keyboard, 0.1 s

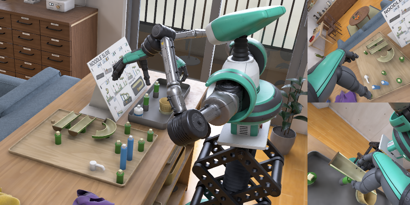R 189 840 1841, 4 100 -1, 95 -4 -32, 33, tips 16 22 124, 24 70 125, 6 70 125, -10 43 56, -22 41 51. L -23 620 1326, 0 100 0, 94 0 -33, 96, tips 15 12 123, 21 -106 124, 4 -106 125, -13 -107 122, -28 -104 102. Base. Camera 975, 4 47 88, 100 -9 0

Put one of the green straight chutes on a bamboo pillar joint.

R> f1 s1 x15
